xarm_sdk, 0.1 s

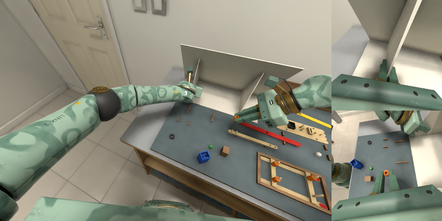R 431 -236 134, 12 61 -78, 98 -18 0, 14. L 670 -93 57, 79 -27 -55, -33 -94 0, 3. Base. Camera 143 7 512, 62 6 -78, 9 -100 0
right.set_servo_cartesian([430.9, -235.9, 133.9, 179.7, -38.4, 79.6])
right.set_gripper_position(105)
left.set_servo_cartesian([669.8, -93.1, 57.2, -179.9, -56.5, -19.4])
left.set_gripper_position(22)
base.move(0.0, 0.0, 0.0)

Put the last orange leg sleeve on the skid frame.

right.set_servo_cartesian([431.2, -235.9, 133.8, 179.7, -38.5, 79.6])
right.set_gripper_position(0)
left.set_servo_cartesian([660.3, -117.2, 56.5, -179.5, -56.9, -20.1])
left.set_gripper_position(0)
base.move(0.0, 0.1, 0.0)
